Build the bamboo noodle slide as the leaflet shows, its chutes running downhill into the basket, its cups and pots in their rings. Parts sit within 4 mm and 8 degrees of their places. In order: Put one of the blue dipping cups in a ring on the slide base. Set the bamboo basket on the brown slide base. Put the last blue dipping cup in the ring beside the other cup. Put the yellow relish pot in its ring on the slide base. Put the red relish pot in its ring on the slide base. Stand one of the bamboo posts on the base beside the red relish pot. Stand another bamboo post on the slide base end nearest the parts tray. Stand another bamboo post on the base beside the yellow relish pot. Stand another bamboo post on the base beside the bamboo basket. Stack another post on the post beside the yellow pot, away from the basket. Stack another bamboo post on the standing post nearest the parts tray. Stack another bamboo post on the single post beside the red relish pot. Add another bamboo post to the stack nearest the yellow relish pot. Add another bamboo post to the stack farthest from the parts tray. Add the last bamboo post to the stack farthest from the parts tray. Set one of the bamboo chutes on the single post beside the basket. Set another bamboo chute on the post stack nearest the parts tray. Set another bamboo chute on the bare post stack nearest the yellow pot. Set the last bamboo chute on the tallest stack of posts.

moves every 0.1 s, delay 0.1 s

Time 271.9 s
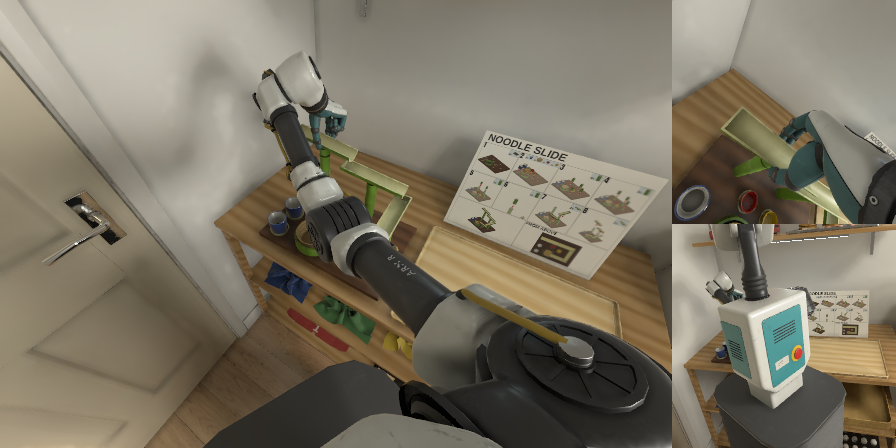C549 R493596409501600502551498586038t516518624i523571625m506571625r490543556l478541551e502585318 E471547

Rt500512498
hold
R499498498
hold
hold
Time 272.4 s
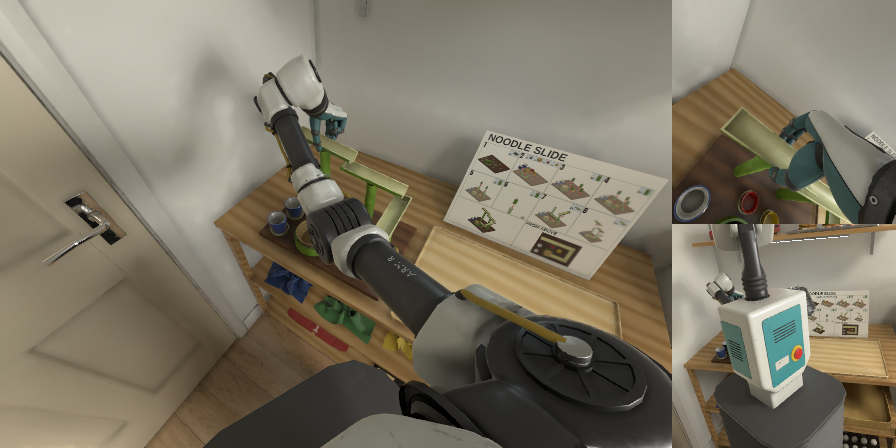C549 R493598409501600502551498586037t515518624i523571625m506571625r490543556l478541551e502586318 E471547

hold
Rt500509499i500495500m500496499
Rt500503500i500498500m500499500
Rt500499500i500501500m500501500
Rt500497500i500503500m500503500
Rt500495500i500505500m500505500
Rt500484500i500518500m500518500r500498503l500500503
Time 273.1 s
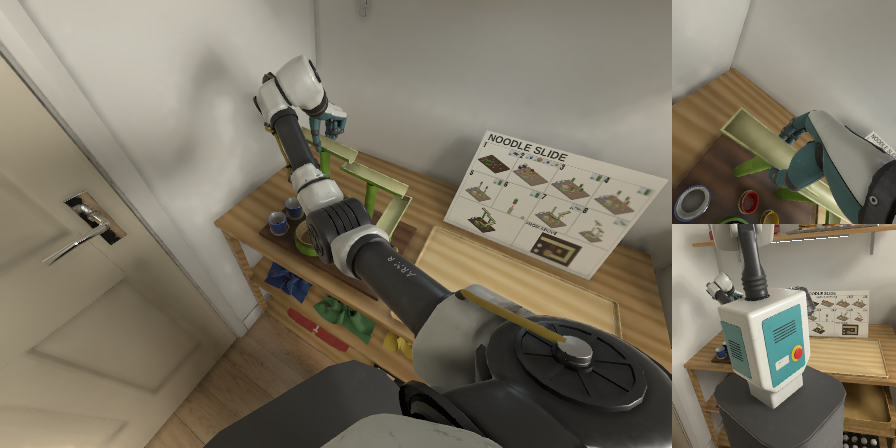C549 R493598409501600502551498586041t515516625i523573626m506573626r490543556l478541551e502586318 E471547

Rt500478500i500527500m500527500r500497504l500499503
Rt500478498i500524499m500527499r500498507l501498506
Rt500486498
Ri500506498r500500504l500500503
Rm500502500r500500502l500500502
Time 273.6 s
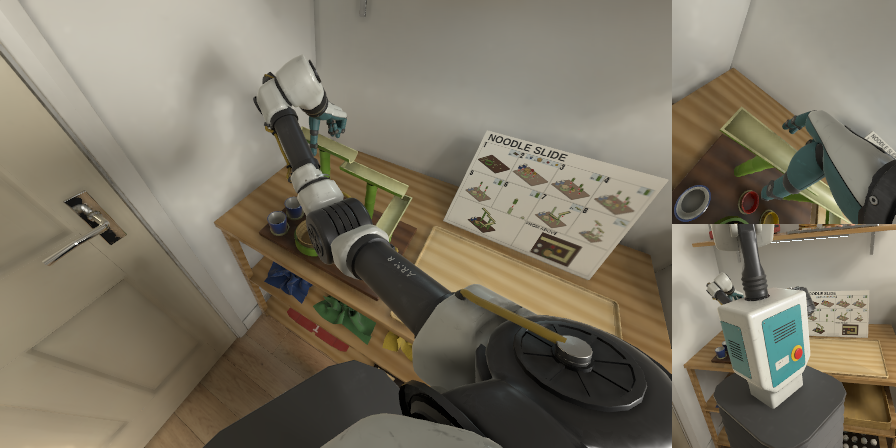C549 R493598409501600502551498586096t515490624i523602625m506605625r490540563l479539557e502586318 E471547

Rr500500502
hold
Rl500500501
R500496498
R500491498
R500484498
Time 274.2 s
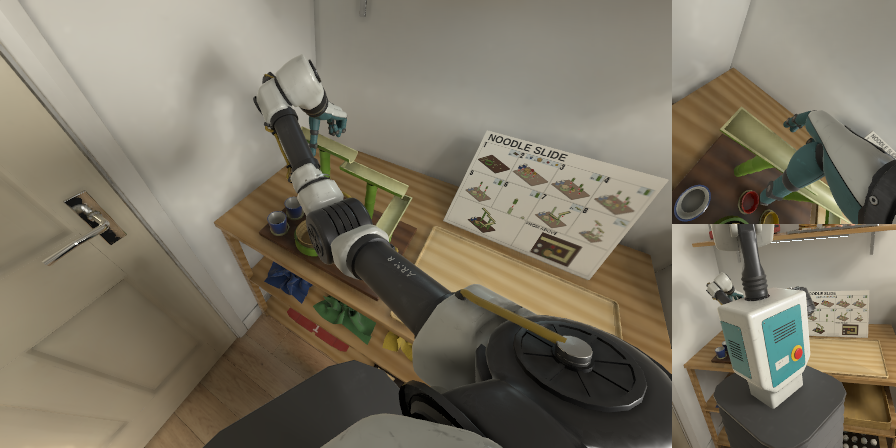C549 R493597409501600502551498586096t515488623i523606624m506607625r490540566l478539559e502586318 E471547

R500476498
R501469495
R504464483
R507464470
R508470464
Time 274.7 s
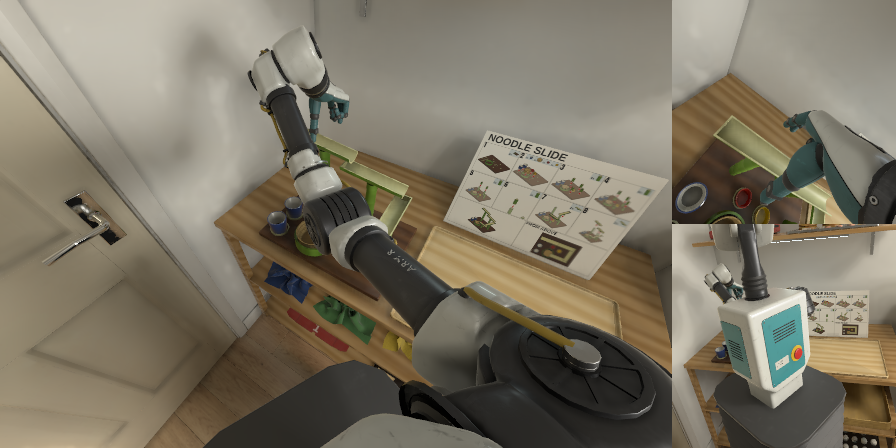C549 R494585405501600502551498586096t515488623i523606624m506607625r490540566l478539560e501581319 E471547

R508476467
R506483473
R504488481
R502493489
R501497495
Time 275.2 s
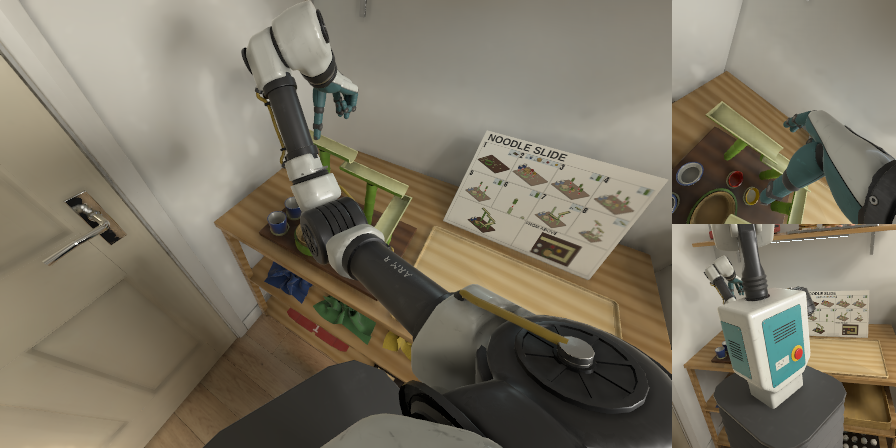C549 R498575392500600502551498586096t515488623i523606624m506607625r490540566l478539560e500585317 E471547

hold
hold
hold
hold
hold
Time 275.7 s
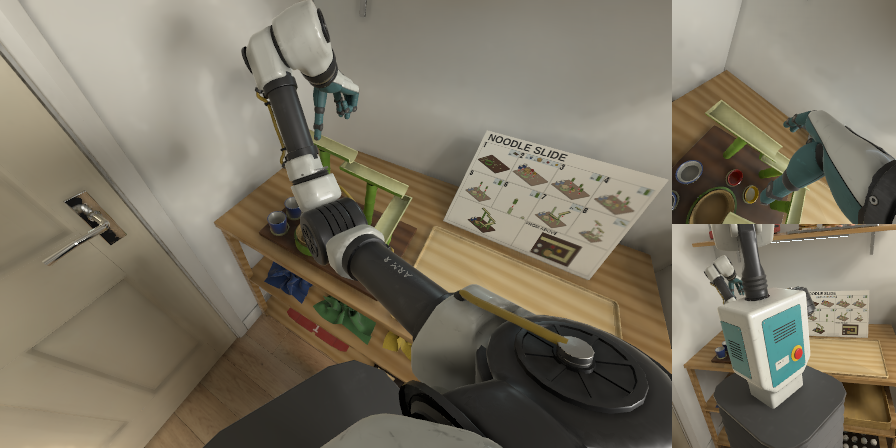C549 R498576392501600502551498586096t515488623i523606624m506607625r490540566l478539560e500585317 E471547

hold
hold
hold
hold
hold
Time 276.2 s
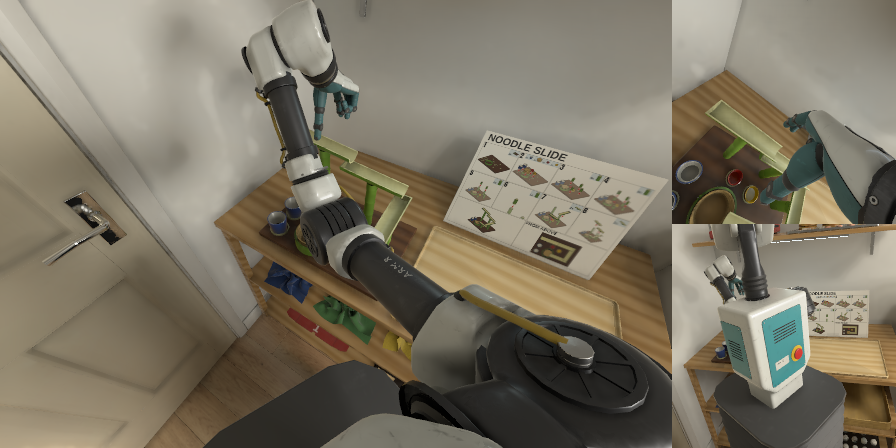C549 R498576392501600502551498586096t515488623i523606624m506607625r490540566l478539560e500585317 E471547

done
